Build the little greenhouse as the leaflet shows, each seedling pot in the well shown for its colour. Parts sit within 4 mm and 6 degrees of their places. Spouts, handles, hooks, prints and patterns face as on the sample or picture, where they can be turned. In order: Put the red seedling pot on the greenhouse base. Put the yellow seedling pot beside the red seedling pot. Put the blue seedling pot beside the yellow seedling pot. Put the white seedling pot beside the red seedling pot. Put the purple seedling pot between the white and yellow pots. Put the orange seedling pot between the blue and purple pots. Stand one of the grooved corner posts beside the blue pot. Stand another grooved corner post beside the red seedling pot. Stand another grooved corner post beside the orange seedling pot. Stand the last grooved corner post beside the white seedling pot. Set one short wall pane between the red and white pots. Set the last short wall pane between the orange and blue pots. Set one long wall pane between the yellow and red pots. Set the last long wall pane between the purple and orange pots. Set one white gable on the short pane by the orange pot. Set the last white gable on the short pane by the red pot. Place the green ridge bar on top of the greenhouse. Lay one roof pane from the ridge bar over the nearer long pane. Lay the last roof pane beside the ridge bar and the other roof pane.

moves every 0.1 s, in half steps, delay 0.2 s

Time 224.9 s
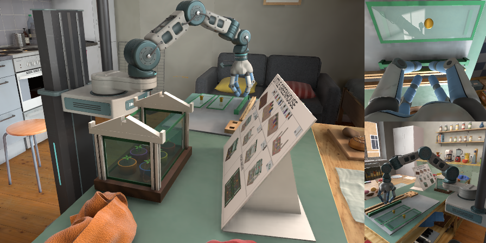C521 R574591595511599501592489539031t500475657i525500658m500525657r475500657e508501560

hold
hold
hold
R500510500
R501524498
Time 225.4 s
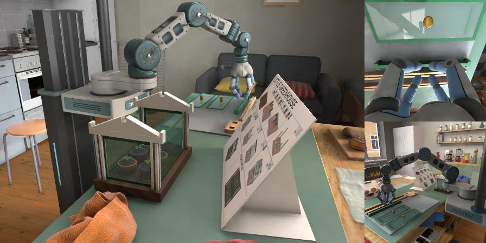C521 R575594596512599501591488540031t500475657i525500658m500525657r475500657e509503561

R501538498
R500544500
R498538499
R498528499
R498514499
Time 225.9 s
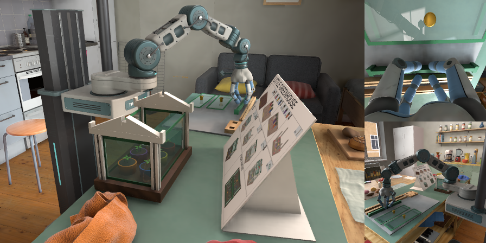C521 R575602596512599501591489540031t500475657i525500658m500525657r475500657e511506562

hold
hold
Rt500504500i495500500m500496500r505500500
hold
R502502501t500504500i495500500m500496500r505500500
Rt500504500i495500500m500495500r505500500
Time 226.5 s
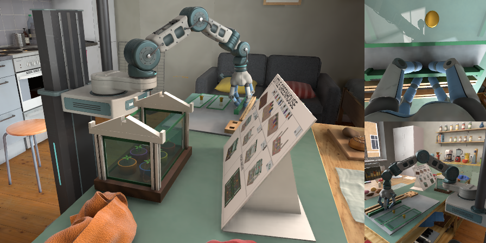C521 R575604595512599501591489540028t500477657i523500658m500523657r477500658e511507562

Rt500504500i495500500r505500500
Rt500505500i499500500m500498500r501500500
Rt500504498i493500496m500494497r507500496
Rt500510494i482500490m500482491r518500490
Rt500517490i472500483m500473483r528500483
Rt500517490i472500482m500472482r529500482
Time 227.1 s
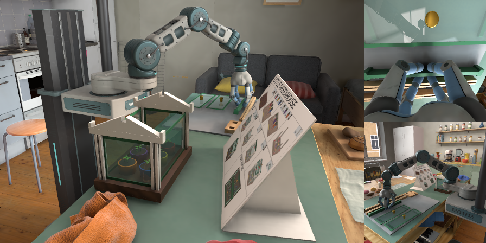C521 R575604596512599501591489540020t500481658i519500658m500520658r481500658e511507562

Ri473500483m500473483
Rr527500483
hold
hold
R498484499
R494466495e487486488
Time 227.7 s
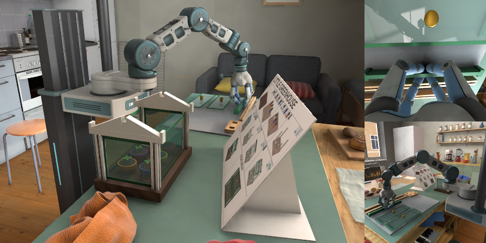C521 R575605596512599501591488540015t500483656i517500656m500517656r483500657e511507562

R484452481
R471444461
R459442440
R448442425499500502500
R444448414
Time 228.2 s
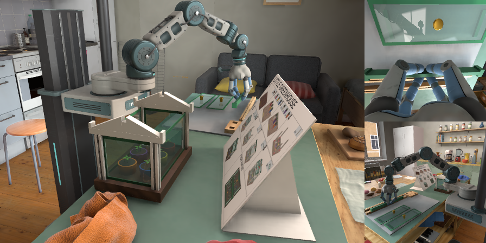C521 R571594590513599501591488540015t500483656i517500656m500517656r483500657e507501558

R444452411
R443456409498498503500
R443458409
R443460409499498504500
R441460407
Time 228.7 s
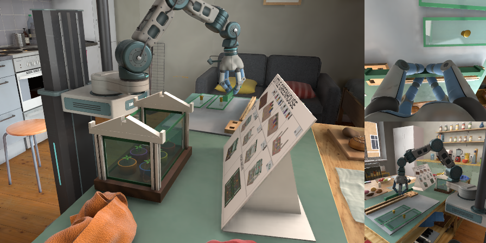C521 R556582568512599500591489540015t500483656i517500656m500517656r483500657e492487540

R441460407499500504500
R440462409496500505500
R443462409496498505500
R444462407
R443464406498498503500
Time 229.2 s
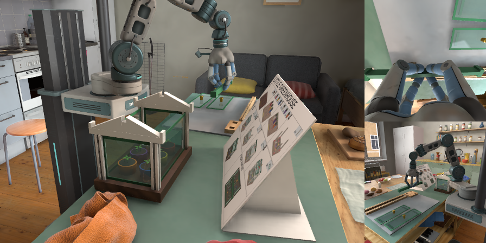C521 R543572546510600500591491541015t500483656i517500656m500517656r483500657e474478524

R441466407496498505500
R443466409
R443466406499500504500
R442468403499500504500
R444470404498498506500
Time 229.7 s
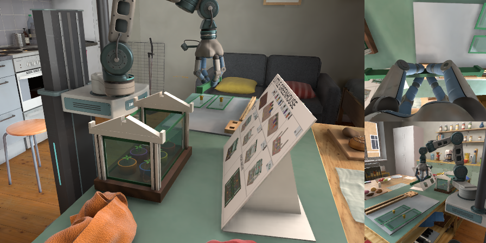C521 R526562520507600498590494543015t500483656i517500656m500517656r483500657e455474513

R445472405
R443472406499498504500e451500479
R442472403e454502481
R442474403499500504500e461502486
R445474405
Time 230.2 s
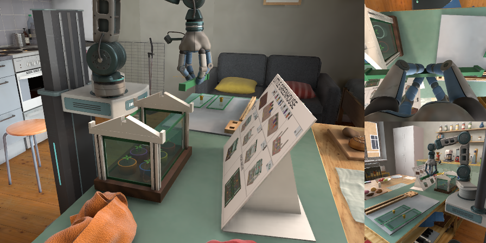C521 R511554495504600498590497544015t500483656i517500656m500517656r483500657e440473507

R445476405500498503500
R442476403500498503500
R442476403
R444478404
R442484403500498503500
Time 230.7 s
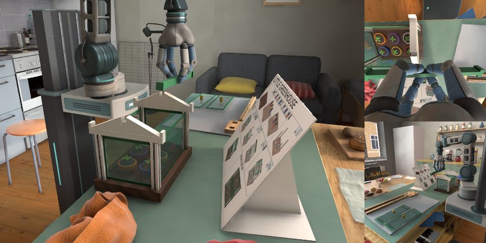C521 R496548469502600499589499545015t500483656i517500656m500517656r483500657e431473503

R444492404
R449500410
R457512426
R465524442
R479532465499500502500
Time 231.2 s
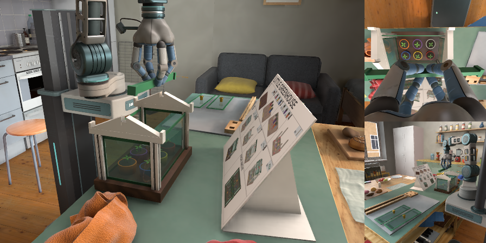C521 R481545445501600500589499546015t500483656i517500656m500517656r483500657e430474497

R490532483
R499520494
R500508500
hold
hold
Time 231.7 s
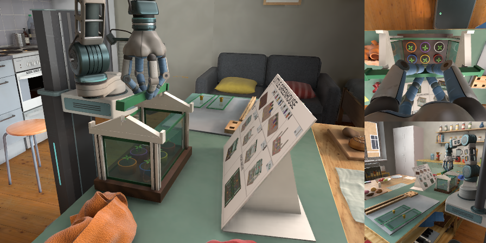C521 R477552438500600500589500546015t500483656i517500656m500517656r483500657e431475492

hold
R500500500502500497500
R498502499504500491500t500515492m500473483
R498502496505500489500
R497502498504500491500
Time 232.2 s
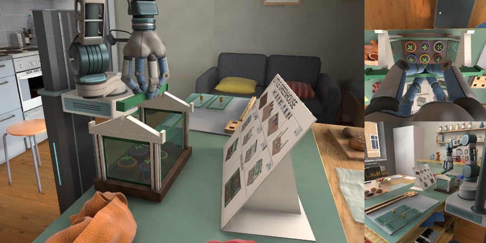C521 R477552438501600500589499546015t500483656i517500656m500517656r483500657e431475492

R498500499504500495500
R500500500502500497500
R500500500
hold
hold
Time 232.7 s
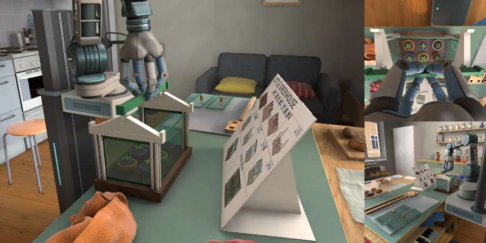C521 R477552438507600504588492546015t500483656i517500656m500517656r483500657e428476491

R500502500
R498504499500498500500
R498506499
R500506500
R500508500
R500508500
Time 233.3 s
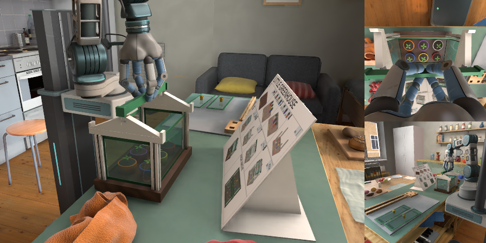C521 R477553438507600504588492547015t500483656i517500656m500517656r483500657e428476490

R500508500
R500506500
hold
hold
hold
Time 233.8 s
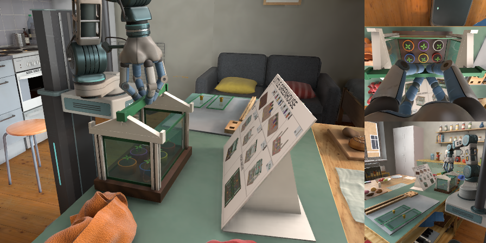C521 R477555438507600504588492547015t500483656i517500656m500517656r483500657e428476490

R500492500
R500486500
R500488500
hold
hold
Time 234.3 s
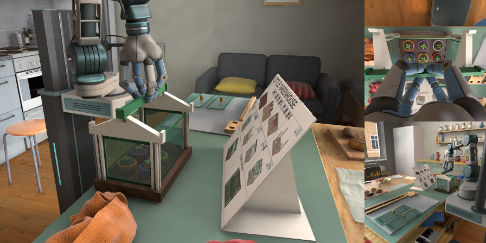C521 R477554438507600504588492547015t500483656i517500656m500517656r483500657e428476490

hold
R502502501
R502504501
R502506501
R500506500
R500508500t500514492r528501482
R500508500
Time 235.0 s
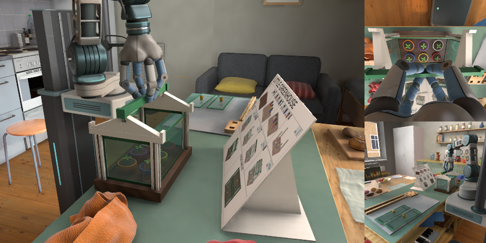C521 R477554438507600504588492547015t500483656i517500656m500517656r483500657e428476490

hold
hold
R500500500
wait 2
R500504500
R500508500
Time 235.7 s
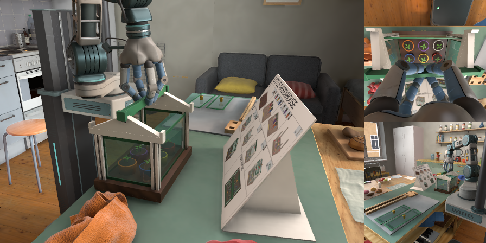C521 R477556438507600504588492547015t500483656i517500656m500517656r483500656e429476490

R500510500
R500510500
hold
hold
Rt500511495i480500489m500479488r521500488
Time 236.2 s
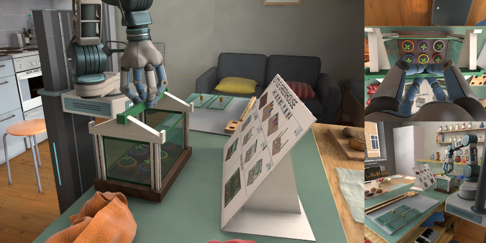C521 R477558438507600504588492547015t500483656i517500656m500517656r483500656e429476490

Rt500504498i493500496m500493496r508500496
Rt500499500i501500500m500501500r499500500
Rt500497500i503500500m500503500r497500500
Rt500495500i505500500m500505500r495500500
Rt500491501i509500500m500508500r491500500
Rt500490501i510500500m500509500r490500500
Rt500495501i506500501m500505501r494500501
Ri502500501
hold
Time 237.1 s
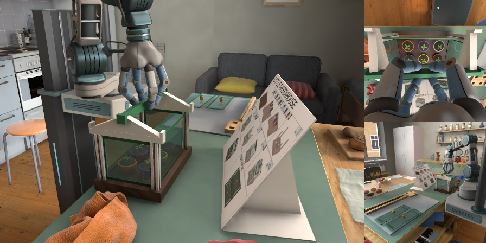C521 R477558438507600504588492547034t500473657i526500657m500526657r474500657e429476490

Rt500501500r501500500
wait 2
R500486500e494500498
R502468501e492500501
R500450503
R505440511i499500499m500499499r501500499
R513442529500500503500t500503499i493500498m500494498r507500498
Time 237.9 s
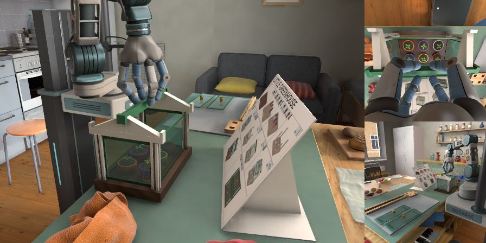C521 R477553438507600504588492547037t500472657i528500658m500528658r472500658e428476490

R522452548499502504500t500499500i499500500m500499500r501500500
R534470572t500504498i492500497m500493497r507500497
R540488591499500504500t500509496i487500494m500486494r513500494
R543504601499500504500t500501500i498500500m500498500r502500500
R544514602499500504500t500502500i496500499m500496499r505500499
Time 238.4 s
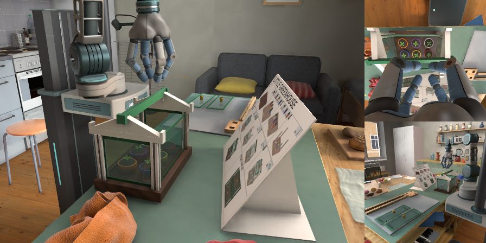C521 R481542447505600503589494546032t500473657i524500657m500525656r476500656e428474496

R544520599499500504500t500494503i510500504m500510504r490500504
R544524599498500506500r492500503
R544528599
R544528599499502502500
R544528599499502502500
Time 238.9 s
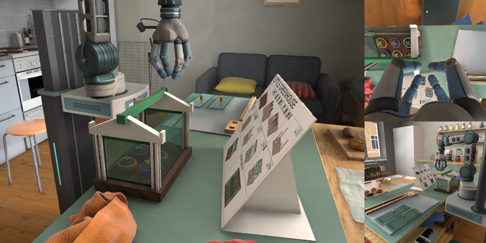C521 R492545473501600501589499546030t500475657i523500656m500523656r477500656e428473505

R543528601
R544528599
R542526598
R542526598501502498500
R544526599
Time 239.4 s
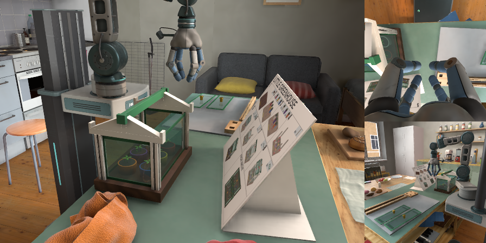C521 R505554502499600499589501545034t500473657i526500657m500526657r474500657e434473508

R544528599
R544528599
R544528599
R543526601503502500500e567506527
R541526600
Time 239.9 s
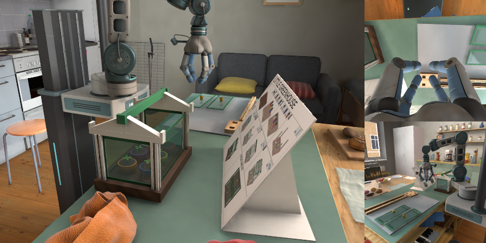C521 R516561528500600499590501544034t500473657i526500657m500526657r474500657e448473513

R541528597
R544528599
R544528599
R543526596501502498500
R542526598
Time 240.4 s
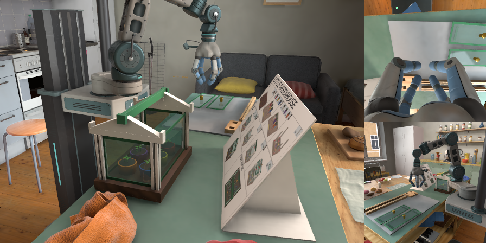C521 R527568554499600500590501543034t500473657i526500657m500526657r474500657e466475523

R544528599
R544528599
R542530598
R541534597
R542538595
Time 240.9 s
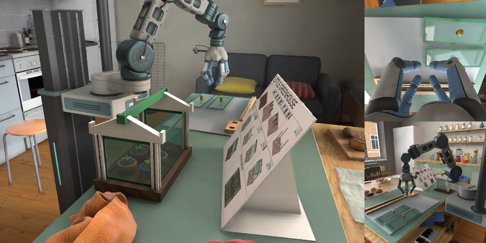C521 R538575578499600500591501542034t500473657i526500657m500526657r474500657e483481541

R540542591501502498500
R534548579
R528550563e537546552
R519546539
R509536519
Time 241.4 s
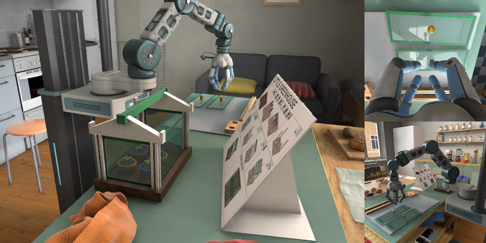C521 R548587604499600500591501541034t500473657i526500657m500526657r474500657e497491560

R504520505
R500506500
hold
hold
hold
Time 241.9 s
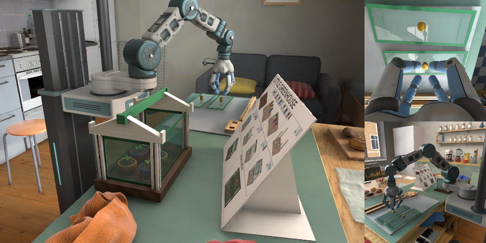C521 R550593607500600500591500542034t500473657i526500657m500526657r474500657e501497565

R500510500
R501522498
R501536498
R500540500
R498536499
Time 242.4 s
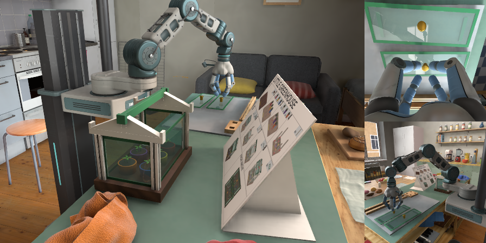C521 R551596607500600500591500542034t500473657i526500657m500526657r474500657e501497565

R500526500
R500514500
hold
hold
Rt500504500i496500500m500496500r505500500
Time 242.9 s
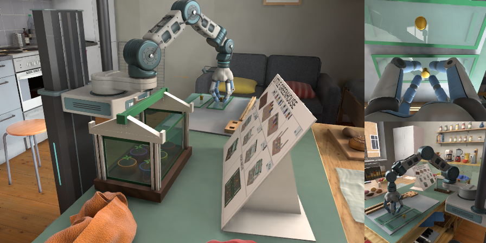C521 R550603607500600500591500542034t500473657i526500657m500526657r474500657e503501567

hold
Rt500505500i495500500m500496500r505500500
Rt500505500i495500500m500496500r505500500
Rt500505500i496500500m500496500r505500500
Rt500505500i495500500m500496500r505500500
Rt500505500i495500500m500496500r505500500
